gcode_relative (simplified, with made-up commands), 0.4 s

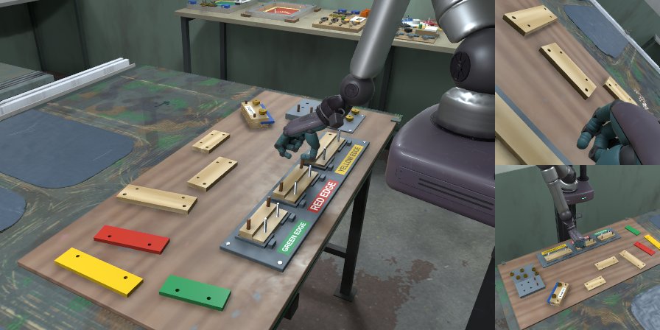R 441 -38 47, 7 0 -100, 92 40 7, 12, tips 16 27 102, 18 64 108, 7 44 74, -10 40 66, -21 39 60. Base. Camera -96 808 602, 55 -67 -50, -77 -64 1

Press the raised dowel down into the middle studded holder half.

G91 G1 X1.1 Y0.2 Z11.8 A0.3 B-0.3 C0.0 S15.2
M100 (thumb) 0.9 2.7 -2.0
